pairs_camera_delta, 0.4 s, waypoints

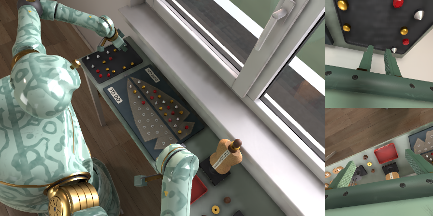R 18 227 740, -7 49 87, -44 -80 42, 110. L -202 -316 1318, 28 22 93, -59 -73 35, 25. Base. Camera 1847, 7 -49 -87

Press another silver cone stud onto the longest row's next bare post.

R: position x=+1 y=+0 z=+0 | L: position x=-15 y=-41 z=+35 rotation rx=+1.5 ry=+1.5 rz=-0.7 | base forward=+0 left=+0 turn_left=+0.0
